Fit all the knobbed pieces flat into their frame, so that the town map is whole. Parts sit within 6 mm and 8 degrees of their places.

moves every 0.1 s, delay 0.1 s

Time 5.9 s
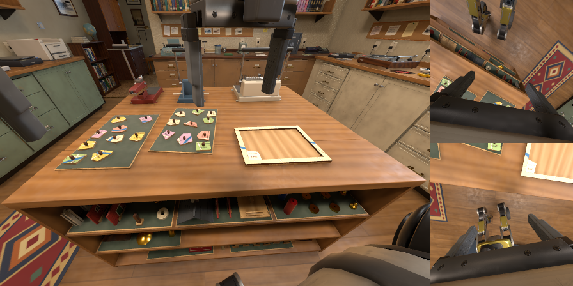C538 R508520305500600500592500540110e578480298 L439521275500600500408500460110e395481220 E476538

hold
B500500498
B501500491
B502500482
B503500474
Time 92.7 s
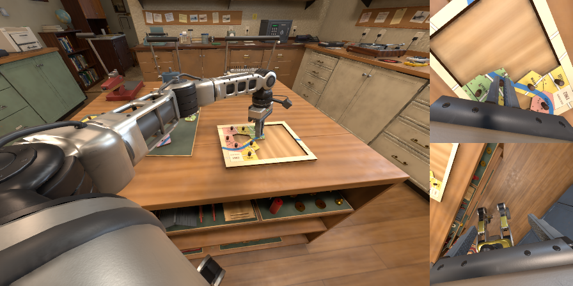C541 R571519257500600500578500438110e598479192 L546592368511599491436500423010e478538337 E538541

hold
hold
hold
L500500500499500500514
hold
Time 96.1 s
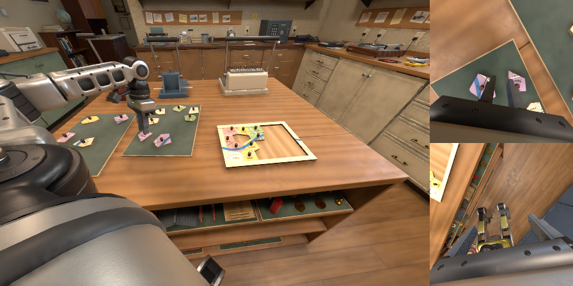C541 R571519257500600500578500438110e598479192 L428583362484598484428500569024e398530310 E538541

L446499498499523501500
L445499498499522501500
L445500498500522501500
L446500499500523501500
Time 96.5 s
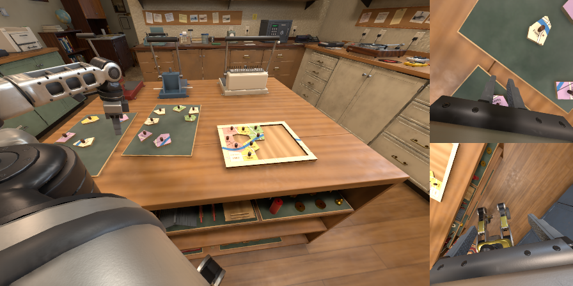C541 R571519257500600500578500438110e598479192 L404582361479597489455500590024e391529299 E538541

L446500499500523502500
L449501499500521502500
L455503499500519501500e495502486
L464505499500515501500
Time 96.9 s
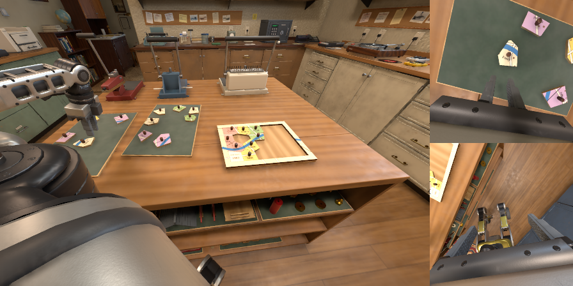C541 R571519257500600500578500438110e598479192 L380583361475597497487500599024e388526291 E538541

L474507500500511501500
L483506500500507501500
L491505500500504501500
L496504500
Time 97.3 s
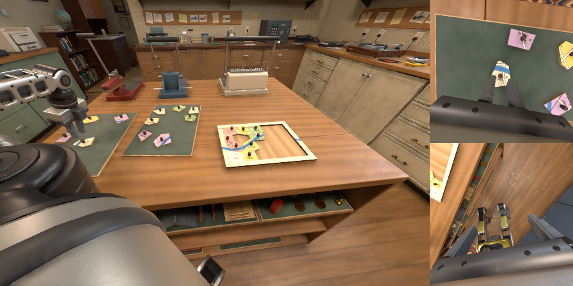C541 R571519257500600500578500438110e598479192 L368585361474597501505500600024e387527288 E538541

hold
L501501500
hold
hold
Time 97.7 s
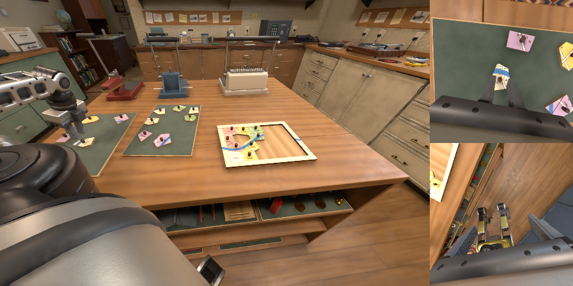C541 R571519257500600500578500438110e598479192 L367586361473596502507500600024e387527288 E538541

hold
L500505499500500499500
L500511499
L500514500
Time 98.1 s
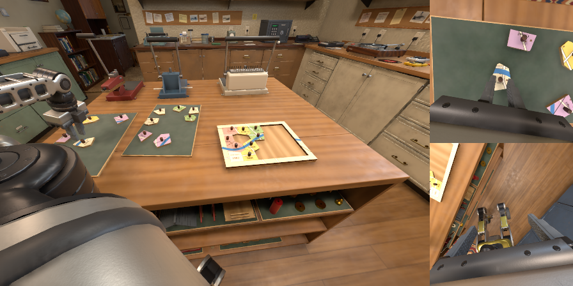C541 R571519257500600500578500438110e598479192 L367588360474597502506500600024e387528288 E538541

L501513500
L501510500
L500506500500500500476
hold
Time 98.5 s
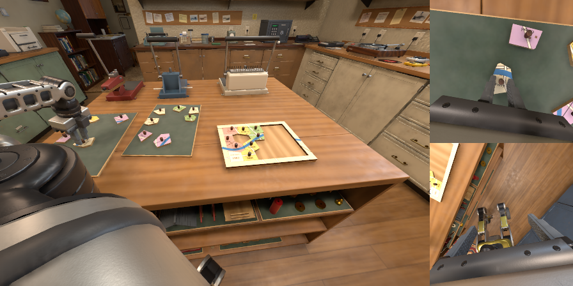C541 R571519257500600500578500438110e598479192 L367593361474597502506500600024e387528288 E538541

hold
L500500500
hold
L500496500
L501492500
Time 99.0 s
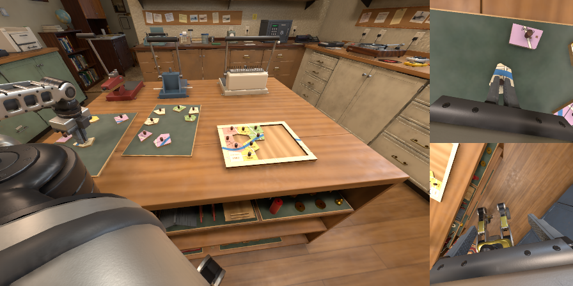C541 R571519257500600500578500438110e598479192 L367593360474597502506500600010e387528288 E538541

L503486500500501500500
L507482500500502500500
L518481501500504500500
L531483502500506500500
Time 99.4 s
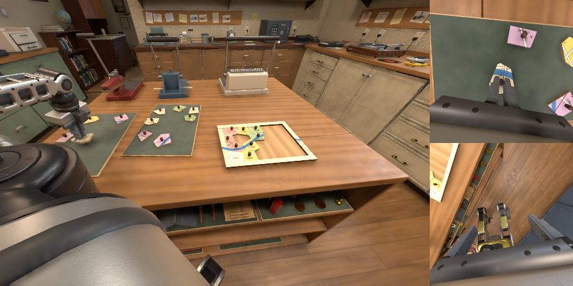C541 R571519257500600500578500438110e598479192 L370587361474597503509500600010e387527287 E538541

L544487502499509500500
L554491502499512500500e501503504
L560495503500513499500
L561498504500513499500
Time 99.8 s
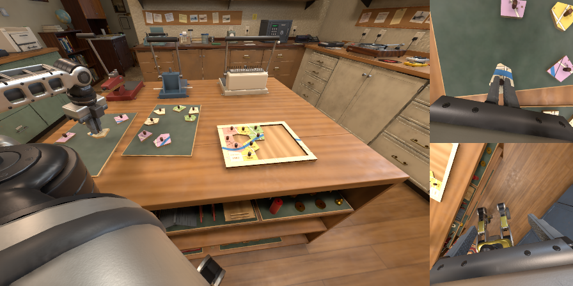C541 R571519257500600500578500438110e598479192 L390581361474596506524500597010e387527287 E538541

L562500503500513500500
L562501503500513500500
L562501503500513499500
L562501503499513499500
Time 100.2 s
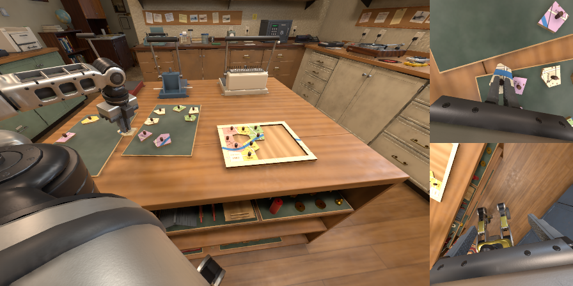C541 R571519257500600500578500438110e598479192 L418581363476596512543500590010e389527295 E538541

L562500503499514500500
L563500503500514500500
L563500503500513499500
L562500503500513499500
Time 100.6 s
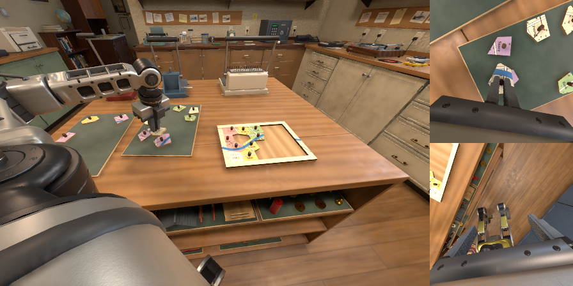C541 R571519257500600500578500438110e598479192 L446581364479597516561500579010e398530310 E538541

L562500504500513500500
L562500503500513500500e539506534
L562500503500513499500e541504530
L562500503500514499500e544502527
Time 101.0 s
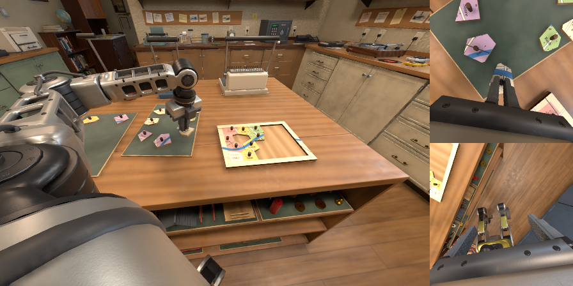C541 R571519257500600500578500438110e598479192 L473581365483597519576500566010e414533326 E538541

L562500503500514500500
L562500503501513500500
L562500503501513499500
L563500503500514499500
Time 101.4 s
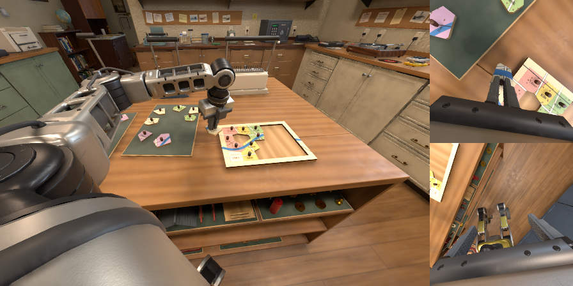C541 R571519257500600500578500438110e598479192 L501581366487597522587500549010e435534336 E538541

L563500502500514500500
L562500502500513500500
L562500503501513499500
L562500503501513499500
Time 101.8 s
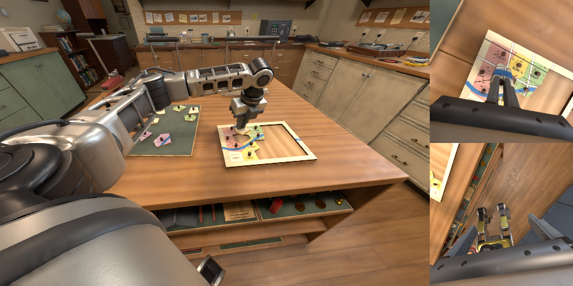C541 R571519257500600500578500438110e598479192 L529581367492597524595501530010e460535340 E538541

L556502502500512500500
L547504502500511500500
L535506502501508499500
L525506502501505499500
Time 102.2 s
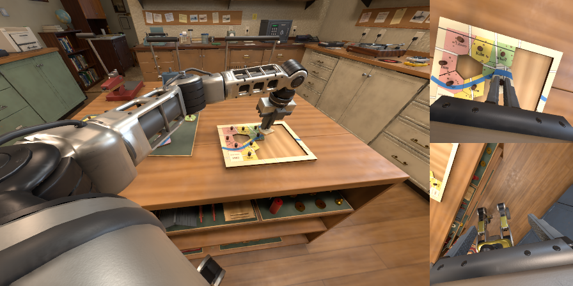C541 R571519257500600500578500438110e598479192 L552582368496597525599501513010e483535336 E538541

L514507502500503499500
L507506501
L502505501500501500500
L501503500
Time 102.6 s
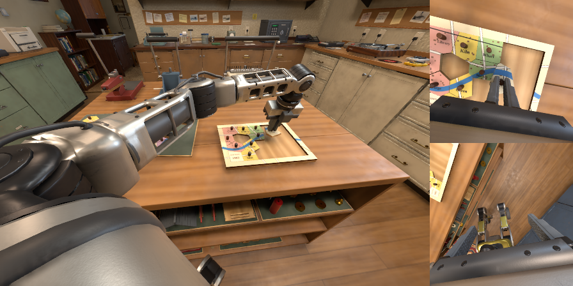C541 R571519257500600500578500438110e598479192 L558585368498597525600500509010e490535333 E538541

hold
L500501500
hold
hold
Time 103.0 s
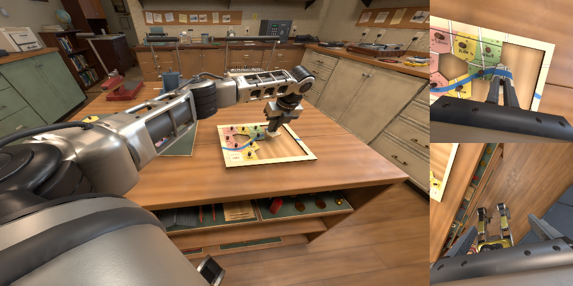C541 R571519257500600500578500438110e598479192 L558586368498597525600500508010e490536332 E538541

hold
L499503500500499500500
L499507500
L500510500e500501500
L500510500
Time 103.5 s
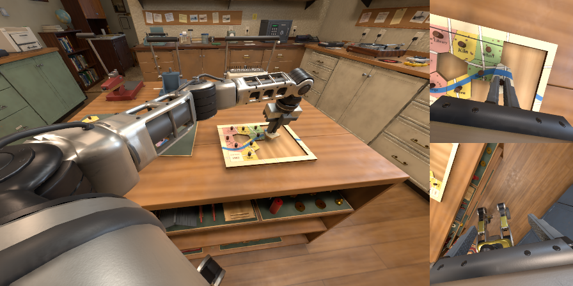C541 R571519257500600500578500438110e598479192 L558588368498597525600500509010e490537332 E538541

L500508499
L500507500
L500506500
L500505500
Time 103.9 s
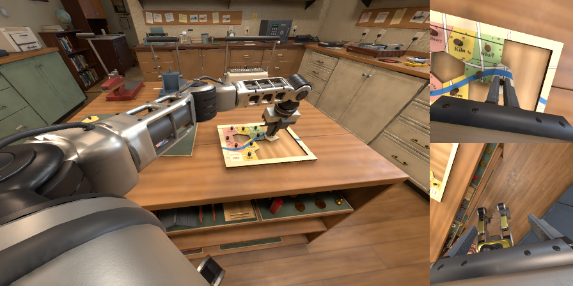C541 R571519257500600500578500438110e598479192 L558591368498597525600500509010e490538332 E538541

L500503500
hold
L500501500
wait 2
L500501500500500500514
hold
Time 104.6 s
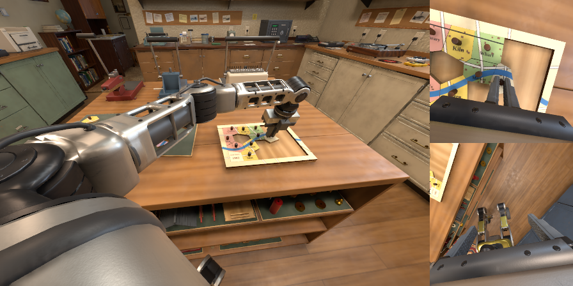C541 R571519257500600500578500438110e598479192 L558592368498597526600500509010e490538332 E538541

hold
hold
L500497500
L500493500
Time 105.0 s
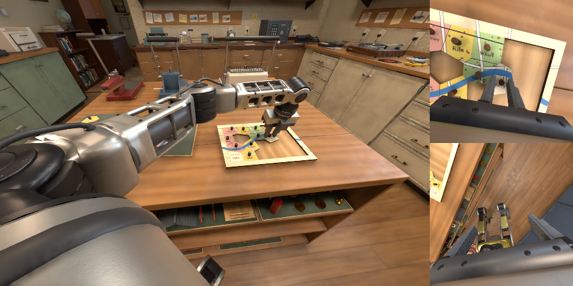C541 R571519257500600500578500438110e598479192 L558593368498597526600500509024e490539332 E538541

L499488500
L497483500500499500500
L489482499501497500500
L479484499501495500500
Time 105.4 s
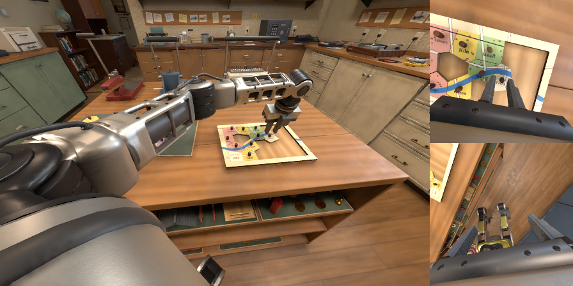C541 R571519257500600500578500438110e598479192 L557587368497597526599500510024e489536333 E538541

L468488499501493500500
L459493499501491500500
L453497498501489501500
L449499498501488501500
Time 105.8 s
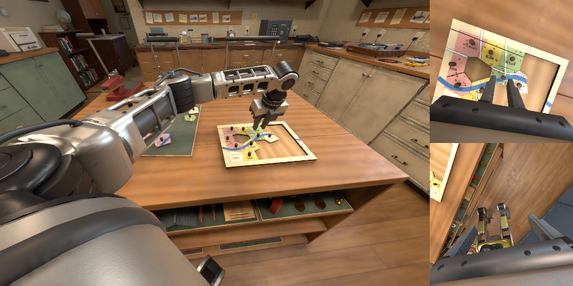C541 R571519257500600500578500438110e598479192 L541582368494596528598499522024e476535338 E538541

L448500498501488501500e455498505
L448501498501488501500
L448500498501488501500
L448500497501488501500
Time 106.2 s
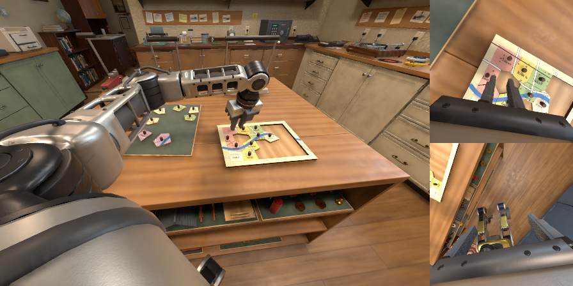C541 R571518257500600500578500438110e598479192 L518581367488595528592500539024e456534340 E538541

L448500497501488501500
L448501498501488501500
L448501498501488501500
L448500497501488502500
